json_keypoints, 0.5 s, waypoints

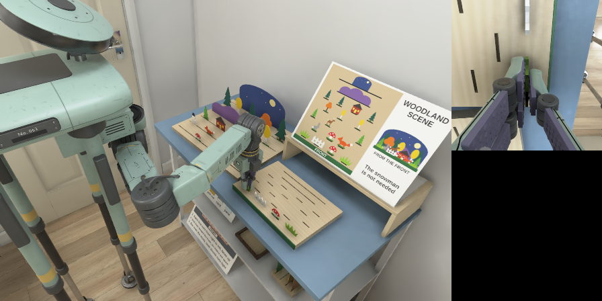R 513 -271 48, 0 0 -100, -100 1 0, 3. Base. Camera 2 -839 824, 46 62 -63, 81 -59 1
{"arm": {"points": [513.7, -271.5, 167.8, 524.7, -271.1, 47.8, 502.0, -271.0, 47.9]}, "base": [0.0, 0.0, 0.000]}

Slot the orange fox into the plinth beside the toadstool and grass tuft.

{"arm": {"points": [513.9, -271.5, 166.7, 530.0, -271.2, 46.6, 497.0, -270.9, 46.7]}, "base": [-0.1, 0.0, 0.000]}
